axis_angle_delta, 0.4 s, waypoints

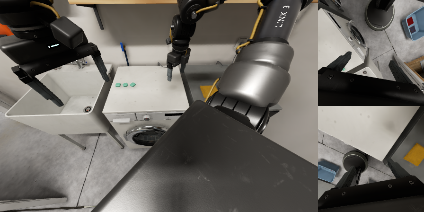R 357 -462 249, 0 0 -100, -5 -100 0, 92. L 381 -72 402, 0 0 -100, 0 100 0, 110. Camera 102 -53 586, 42 -45 -79, -73 -68 0

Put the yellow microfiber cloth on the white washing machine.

right position: -4.2 -9.8 -5.5; rotation: -0.01 -0.01 -1.00 15.4; gripper: 7.3
left position: -0.1 -0.2 0.0; rotation: 0.92 -0.39 -0.07 0.1
